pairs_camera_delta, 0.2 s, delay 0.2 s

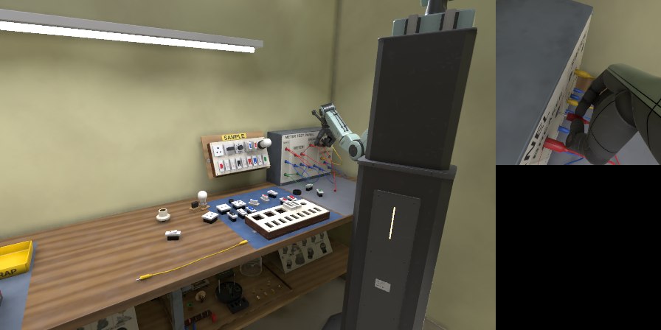R 445 -112 1678, -39 81 43, 84 12 54, 0, tips 23 41 129, 25 66 132, 8 54 78, -14 51 70. Base. Camera 551, 0 -96 -26

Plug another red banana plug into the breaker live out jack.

position x=-4 y=-2 z=+6 rotation rx=-0.2 ry=+0.3 rz=+0.2 thumb thumb_x=+0 thumb_y=+5 thumb_z=-2 index index_x=+0 index_y=-4 index_z=-2 middle middle_x=+0 middle_y=+0 middle_z=+0 ring ring_x=+0 ring_y=+0 ring_z=+0 | base forward=+0 left=+0 turn_left=+0.0
